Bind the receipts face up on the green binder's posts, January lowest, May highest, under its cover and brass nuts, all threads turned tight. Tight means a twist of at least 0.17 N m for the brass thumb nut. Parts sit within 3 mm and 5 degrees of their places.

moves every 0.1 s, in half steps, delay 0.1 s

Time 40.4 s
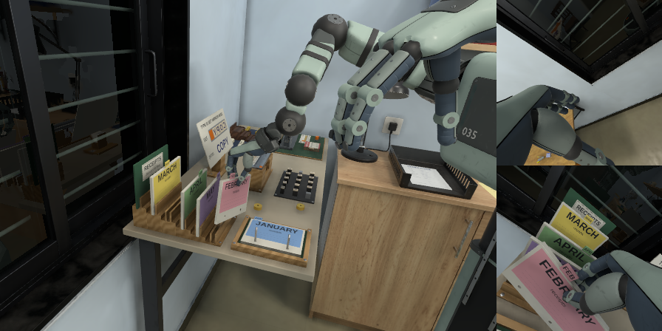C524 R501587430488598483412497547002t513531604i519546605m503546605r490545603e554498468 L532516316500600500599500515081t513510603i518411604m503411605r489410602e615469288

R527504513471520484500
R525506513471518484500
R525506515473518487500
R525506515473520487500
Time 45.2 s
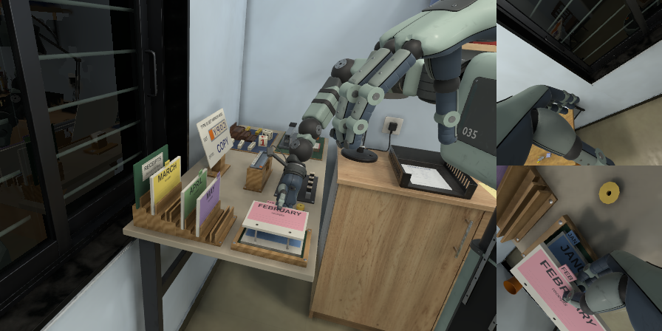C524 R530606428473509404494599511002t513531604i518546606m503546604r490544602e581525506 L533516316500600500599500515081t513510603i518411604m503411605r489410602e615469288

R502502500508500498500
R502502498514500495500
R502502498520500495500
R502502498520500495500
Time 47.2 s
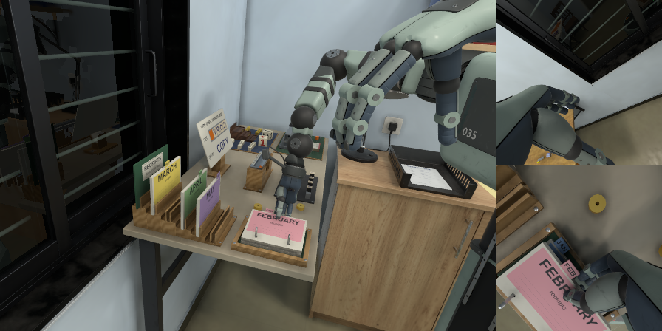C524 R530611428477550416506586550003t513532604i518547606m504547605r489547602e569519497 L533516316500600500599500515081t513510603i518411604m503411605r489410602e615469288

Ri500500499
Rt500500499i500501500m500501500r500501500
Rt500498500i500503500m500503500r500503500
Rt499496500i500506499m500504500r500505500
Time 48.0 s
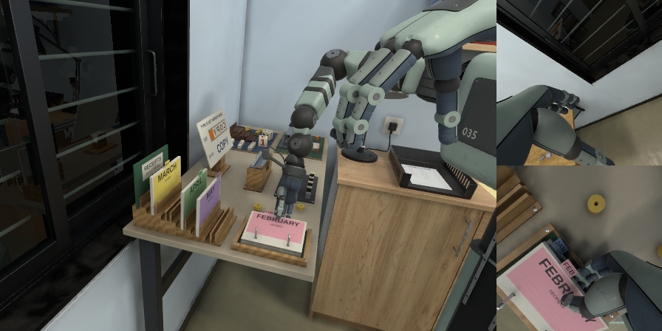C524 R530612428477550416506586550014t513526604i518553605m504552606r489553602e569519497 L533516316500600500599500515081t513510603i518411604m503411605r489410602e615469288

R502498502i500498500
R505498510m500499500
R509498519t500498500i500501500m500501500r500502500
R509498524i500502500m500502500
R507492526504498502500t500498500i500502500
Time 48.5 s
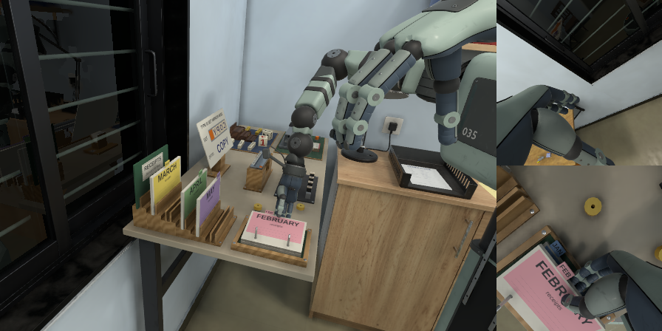C524 R531611430477550416506586550014t512526604i518553606m503553606r489553602e570519498 L533516316500600500599500515081t513510603i518411604m503411605r489410602e615469288

R503470526510492507500
R495448522518484509500
R479440515523478511500
R464444508525476513500
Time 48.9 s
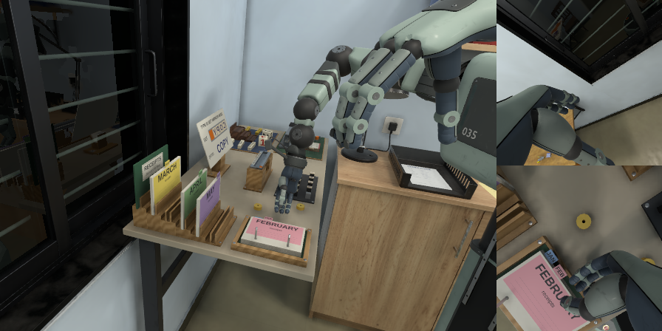C524 R531606436480555419499583556018t512524604i518554606m503555606r489555602e574515501 L533516316500600500599500515081t513510603i518411604m503411605r489410602e615469288

R452450505525474513500e475468475
R446454503525474513500
R444454501525476513500
R446454501525476513500
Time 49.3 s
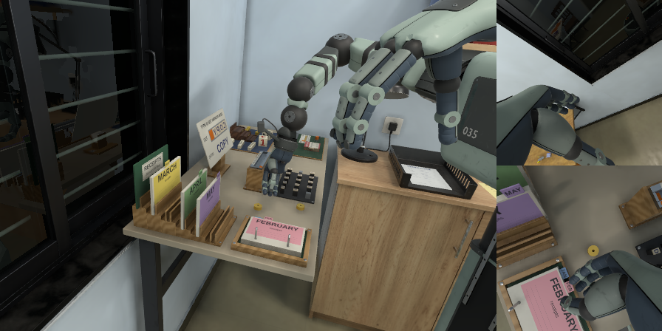C524 R521595438489568427480570568018t512524604i518554606m503555606r489555602e569507496 L533516316500600500599500515081t513510603i518411604m503411605r489410602e615469288

R446454501525476513500
R446454501525476513500
R446456501525476515500
R448460499525474515500
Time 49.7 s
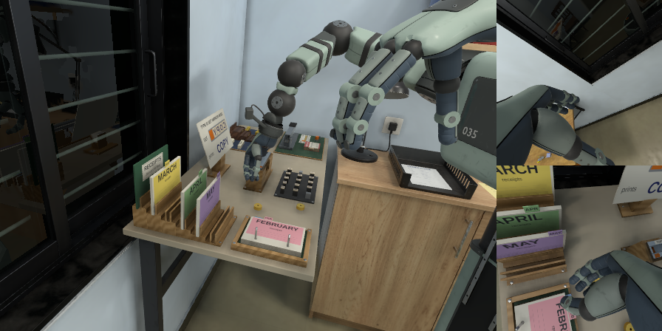C524 R509586439494580440461554575018t512524604i518554606m503555606r489555602e563499487 L533516316500600500599500515081t513510603i518411604m503411605r489410602e615469288

R446464499525474513500
R446468499525476513500
R446472499525476513500
R446474499525476515500
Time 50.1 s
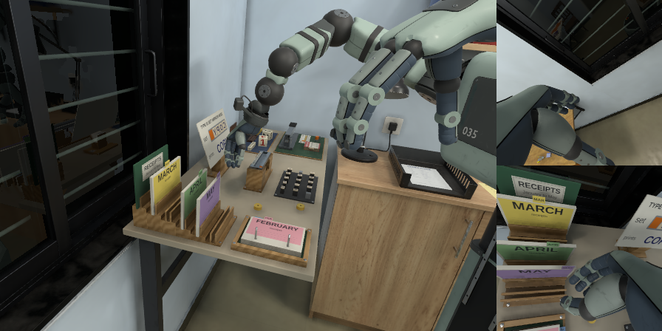C524 R497579439496589455442535574018t512524604i518554606m503555606r489555602e559494478 L533516316500600500599500515081t513510603i518411604m503411605r489410602e615469288

R444478497525476515500
R446484495525476513500
R446488495525474513500
R446490495525474515500
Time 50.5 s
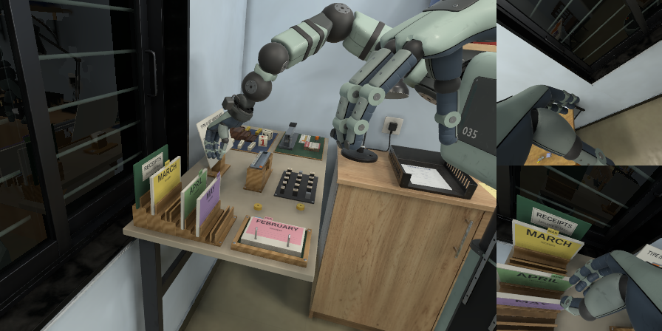C524 R484575439493596471426515566018t512524604i518554606m503555606r489555602e556491468 L533516316500600500599500515081t513510603i518411604m503411605r489410602e615469287

R446492495523476515500
R446496495523476513500
R446500493525476513500
R446502493525476515500
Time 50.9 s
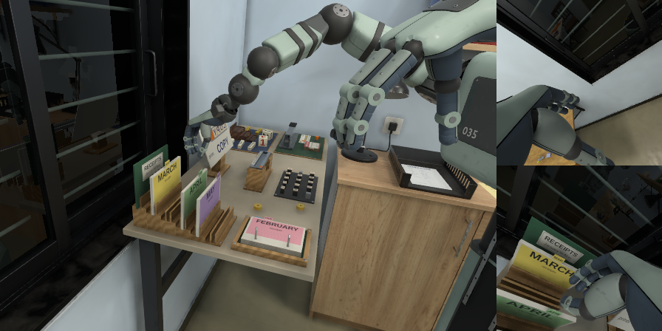C524 R472574438488598487415496552018t512524604i518554606m503555606r489555602e553493459 L533516316500600500599500515081t513510603i518411604m503411605r489410602e615469287

R446508493525476515500
R450508493523478513500
R460508494517482511500
R472506497512486509500
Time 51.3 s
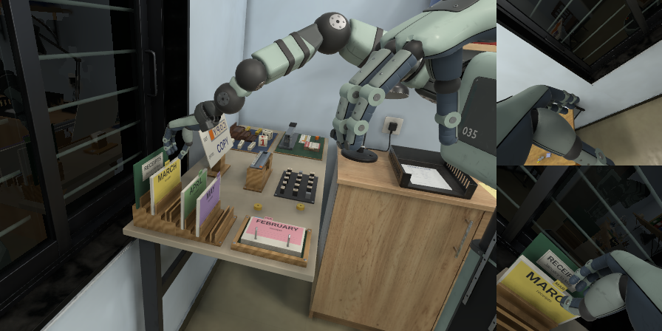C524 R460575437479598503408479534018t512524604i518554606m503555606r489555602e549499450 L533516316500600500599500515081t513510603i518411604m503411605r489410602e615469287

R488504501506492504500
R498498502502498502500
R504498500
hold
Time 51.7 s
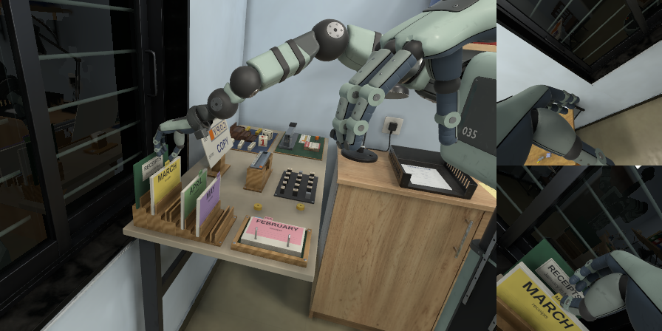C524 R455576437475597507407474526018t512524604i518554606m503555606r489555602e548501448 L533516316500600500599500515081t513510603i518411604m503411605r489410602e615469287

hold
hold
R504510504
R504520504
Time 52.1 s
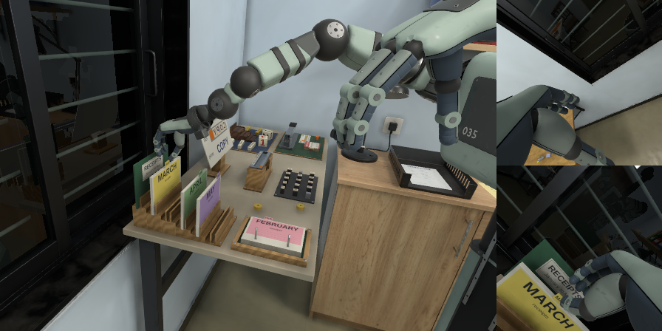C524 R455576437475597507407474526018t512524604i518554606m503555606r489555602e548501448 L533516316500600500599500515081t513510603i518411604m503411605r489410602e615469287

R502526504
R502528502
R502528502
R502524502
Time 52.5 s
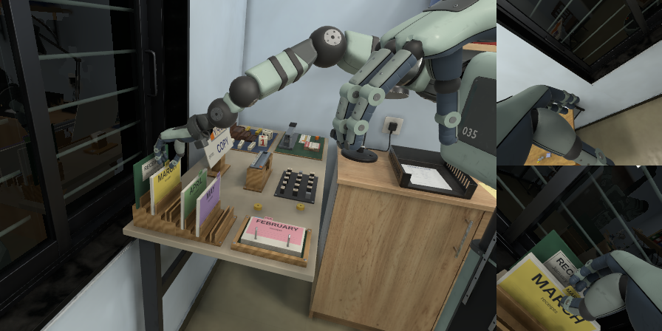C524 R455582437475597507407474526018t512524604i518554606m503555606r489555602e548505448 L533516316500600500599500515081t513510603i518411604m503411605r489410602e615469287

R504520500
R504516500
R504510502
hold
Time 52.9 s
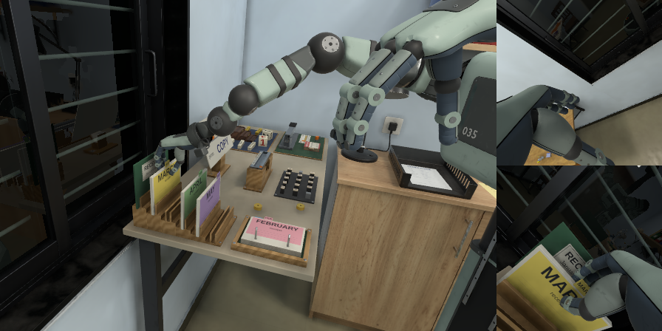C524 R455587437475597507407474526018t512524604i518554606m503555606r489555602e547508447 L533516316500600500599500515081t513510603i518411604m503411605r489410602e615469287

R502498502
Rt500502500i500497500m500497500r500499500
Rt500505500i500494500m500494500r500495500
Ri500494500
Rt500505500i500494499m500494499r500495500
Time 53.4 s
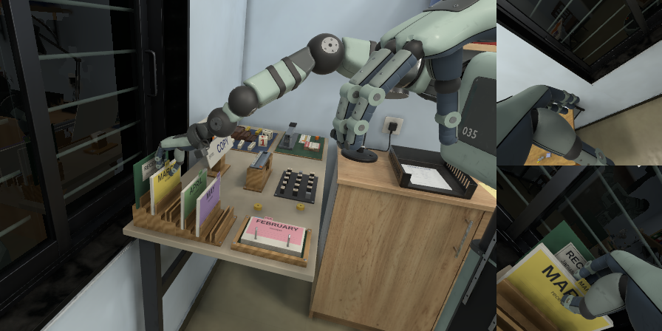C524 R455587437475597507407474526011t512527604i518551606m503551606r489552602e547509447 L533516316500600500599500515081t513510603i518411604m503411605r489410602e615469287

Rt500504500i500494499m500494499r500495500
Rt500504500i500494500m500495500r500495500
Rt501503499i500499500m500499500r500494500
Rt501510497i499496498m500499499r501498499
